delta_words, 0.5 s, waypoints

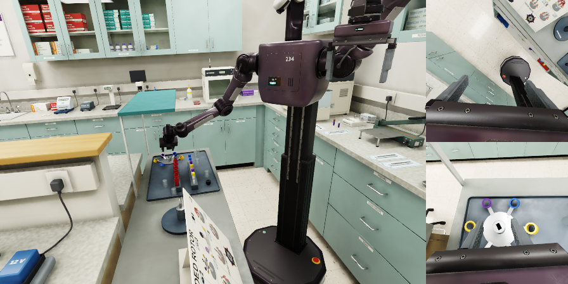R -327 584 1405, -23 76 60, 95 6 30, 52. L 352 75 601, 0 100 0, -72 0 70, 110. Base. Camera 684, -2 36 93, 100 5 0

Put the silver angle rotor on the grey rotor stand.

R left 6 down 17 away 10 tipnear 4 cw 5 tipright 5 L right 1 tipaway 0 B500500500
